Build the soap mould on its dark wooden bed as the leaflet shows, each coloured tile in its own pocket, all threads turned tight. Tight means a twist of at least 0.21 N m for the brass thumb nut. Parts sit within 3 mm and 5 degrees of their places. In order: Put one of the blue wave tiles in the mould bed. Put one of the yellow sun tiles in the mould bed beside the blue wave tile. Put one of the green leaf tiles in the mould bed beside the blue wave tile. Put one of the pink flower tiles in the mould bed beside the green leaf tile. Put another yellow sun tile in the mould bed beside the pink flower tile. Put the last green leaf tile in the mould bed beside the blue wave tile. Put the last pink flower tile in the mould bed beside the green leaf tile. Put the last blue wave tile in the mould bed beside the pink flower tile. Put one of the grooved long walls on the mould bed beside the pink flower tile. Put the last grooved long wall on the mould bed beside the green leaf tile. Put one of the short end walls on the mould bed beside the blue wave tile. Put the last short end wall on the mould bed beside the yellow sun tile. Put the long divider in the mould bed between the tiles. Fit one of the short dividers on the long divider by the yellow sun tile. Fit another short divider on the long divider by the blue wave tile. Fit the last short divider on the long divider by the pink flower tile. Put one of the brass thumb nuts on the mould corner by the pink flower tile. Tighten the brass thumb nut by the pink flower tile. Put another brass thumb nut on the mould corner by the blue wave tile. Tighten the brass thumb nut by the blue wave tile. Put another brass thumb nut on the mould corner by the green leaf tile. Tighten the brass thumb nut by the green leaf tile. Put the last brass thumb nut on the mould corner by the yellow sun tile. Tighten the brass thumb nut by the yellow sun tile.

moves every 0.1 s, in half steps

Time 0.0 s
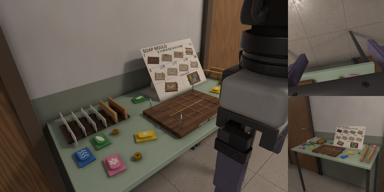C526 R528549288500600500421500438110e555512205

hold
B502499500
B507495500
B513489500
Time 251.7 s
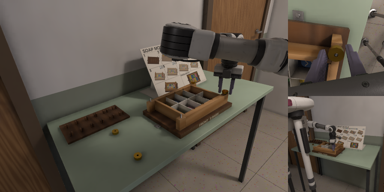C526 R586595436501600500590500457035e520521376

R500500500500376500500
R500500500499376498500
R500500500499376498500e502490499
R500500500500376500500
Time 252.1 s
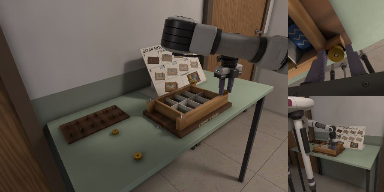C526 R586595436501600500590499544035e521518376

R500500500500378500500
R500500500500378500500
R500500500500376500500
R500500500500382500478e505484502
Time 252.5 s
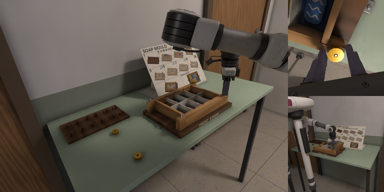C526 R586595436501600500522500598035e522513376

R500500500500410500500
R500500500500442500500
R500498500500472500500
hold
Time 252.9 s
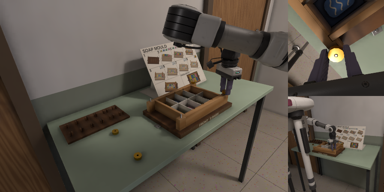C526 R586595436500600500475500597027e523511376

hold
hold
hold
R501500502500522500500
R501500502500548500500
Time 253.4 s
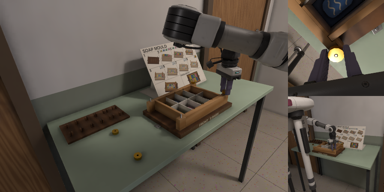C526 R586595436500600500484500599027e523512376

R501500502500580500500
R501500502500606500500
R500500500500622500500
R500500500500626500500
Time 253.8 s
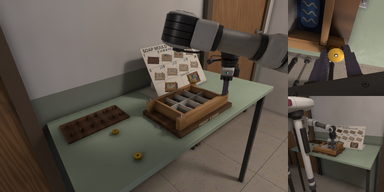C526 R586595436501600500557500582027e522515376

R500500500500624500500
R500500500500622500500
R500500500501624502500e496522500
R500500500501624502500
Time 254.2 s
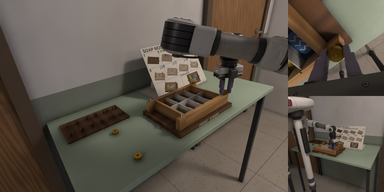C526 R586595436501600500600499506027e521519376

R500500500500624500500
R500500500500624500500
R500500500500624500500
R500500500500622500500
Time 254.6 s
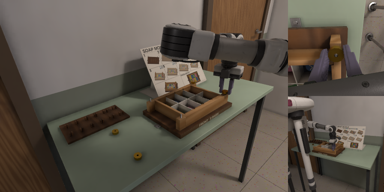C526 R586595436501600500575499434027e520522376

R498500501501622502500
R498500501501624502500
R498500501502624499500
R498500501502624499500
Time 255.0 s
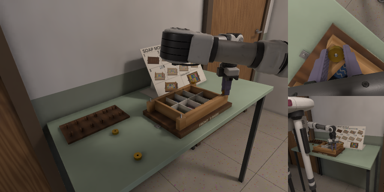C526 R587595436501600500484500401027e520525376

R498500501503624501500
R498500501503624501500
R498500501503622501500
R498500501503622501500
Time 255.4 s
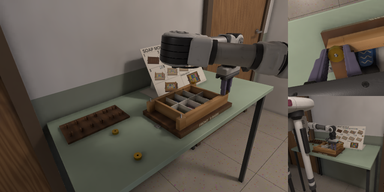C526 R587595436501600500413501450027e519527376

R498500501503624501500
R498500501500624500500
R498500501500624500500
R498500501500614500510
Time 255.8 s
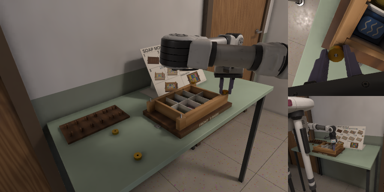C526 R586595436501600500407501537027e519529376

R498500501502572499508
R498500501502518499500
R500500500500456500500e501502502
R502500499500410500500
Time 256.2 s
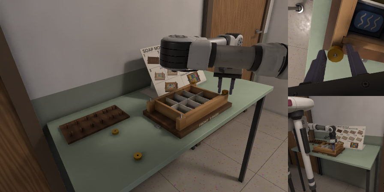C526 R586595436501600500406501535035e519529376

R500500500500388500500
R500500500500384500500
R500500500500386500500e501496502
R500500500499386498500
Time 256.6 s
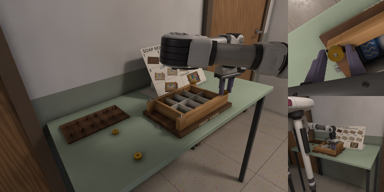C526 R586595436501600500411501455035e519528376

R500500500499384498500
R500500500500384500500
R500500500500386500500
R500500500499386498500
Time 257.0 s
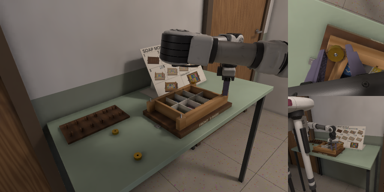C526 R586595436501600500464500407035e519526376

R500500500499384498500
R500500500500384500500e500496500
R500500500500386500500
R503500501500386500500
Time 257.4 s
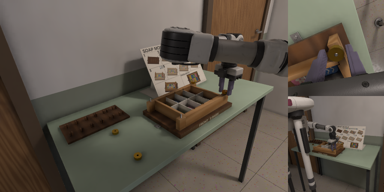C526 R586595436501600500554500416035e520524376

R500500500500384500500
R500500500500384500500
R500500500499386498500
R500500500499386498500
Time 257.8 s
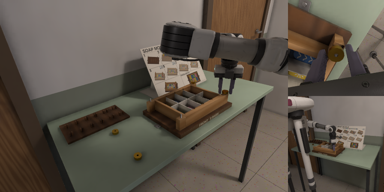C526 R586595436501600500596499474035e520521376

R500500500500384500500
R500500500500384500500
R500500500500386500500e502490499
R500500500500390500478
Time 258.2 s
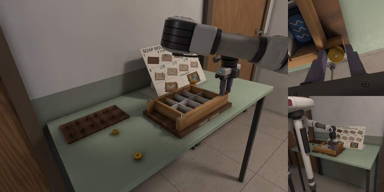C526 R586595436501600500584499554035e521518376

R500500500500414500500
R500498500500446500500
R500500500500474500500
hold
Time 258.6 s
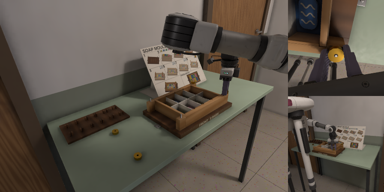C526 R586595436501600500552500586027e521516376

hold
R500500500500500500500
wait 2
R500500500500522500500
R500500500500548500500
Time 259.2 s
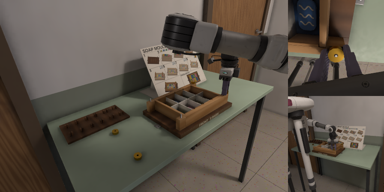C526 R586595436501600500556499583027e521516376

R500500500500580500500
R500500500500604500500
R500500500500618500500
R500500500500620500500
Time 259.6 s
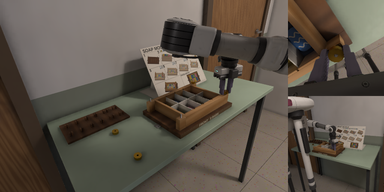C526 R586595436501600500599499517027e521519376

R500500500501620502500
R500500500501620502500
R499500498500622500500e496520497
R499500498500622500500
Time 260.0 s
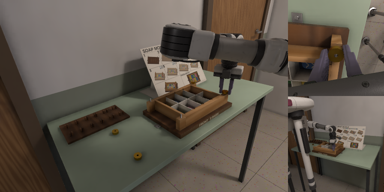C526 R587595436501600500576499435027e520522376

R497500499500622500500
R497500499500620500500
R498500501501620502500
R498500501501616502500
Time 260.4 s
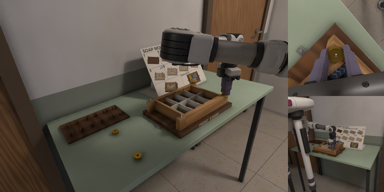C526 R587595436501600500499500400027e520525376

R498500501500590500500
R498500501502560499500
R498500501502542499500
R498500501501540502500
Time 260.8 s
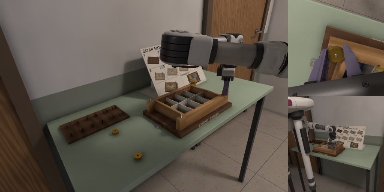C526 R587595436501600500456500410027e519526376

R498500501501540502500
R498500501501540502500
R498500501500540500500
R498500501500540500500
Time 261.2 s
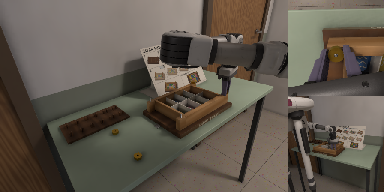C526 R586595436501600500432500427027e519527376

R498500501500540500500
R500500500500540500500
R500500500500540500500
R500500500500540500500
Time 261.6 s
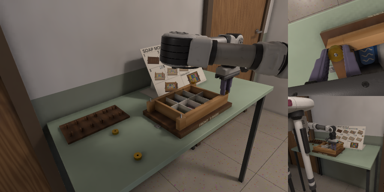C526 R586595436501600500414500450025e519527376

R500500500500540500500
R499500498502540499500
R499500498502540499500
R499500498500540500500
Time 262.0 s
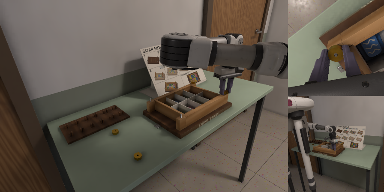C526 R586595436501600500403501476025e519528376

R499500498500530500500
R499500498500522500500
R499500498500518500500
R500500500500496500500
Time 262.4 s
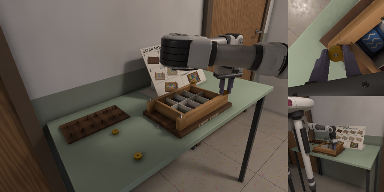C526 R586595436501600500401501489025e519528375

hold
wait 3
R500500500500498500513
hold
hold
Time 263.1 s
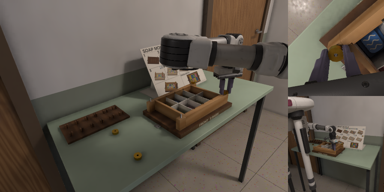C526 R586595436501600500401501486025e519528376

hold
R500500500500498500500
hold
hold
hold
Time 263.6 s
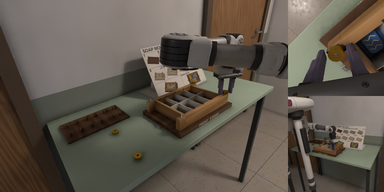C526 R586595436501600500401501485038e519528376

R500484500
R495466496500496500500
R475460479500476500500
R451466461500452500506
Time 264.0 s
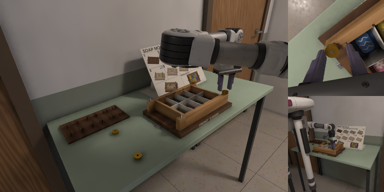C526 R584590434501600500402501478038e519525372

R425478443499426498500
R409490429499410498500
R401498420497400499500
R397500417498398501500
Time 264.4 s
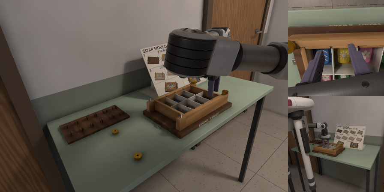C526 R564587418502600500441501419044e520523343

R397500417498398501500
R397500417498398501500
R397500420498398501500
R397500420498398501500
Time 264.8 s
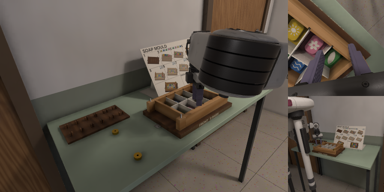C526 R545587404501600501502501400044e531521314

R398500419500398500500
R397500417500398500500
R397500417498398501500
R398500419497398499500
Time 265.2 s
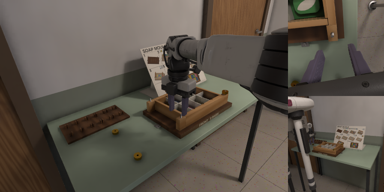C526 R521587384501600501576499435044e543519299

R398498422498398501500
R397500420500398500500
R399502421500400500500
R404510425498404501500
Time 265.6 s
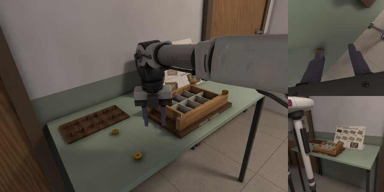C526 R499587368501600501600498504044e549518294

R417534436498416501500
R435560449498434501500
R460578469498460501500
R479580486498480501500
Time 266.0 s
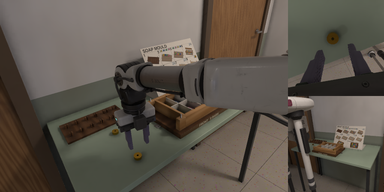C526 R487600358501600500590499544044e548522294

R492562498501492502500
R497538499
R500518500
hold
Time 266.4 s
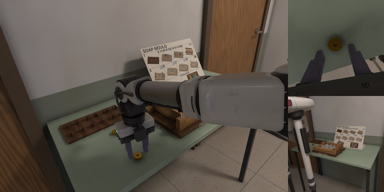C526 R487608358501600501589499546044e546527294

hold
hold
hold
R497510506500502500500
R494522510498504501500
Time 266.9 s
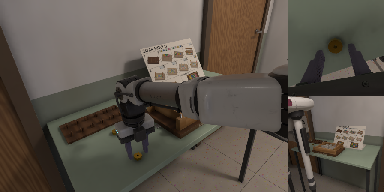C526 R486609359501600501589499545044e546528294

R496528509
R500524504
R500514500
hold
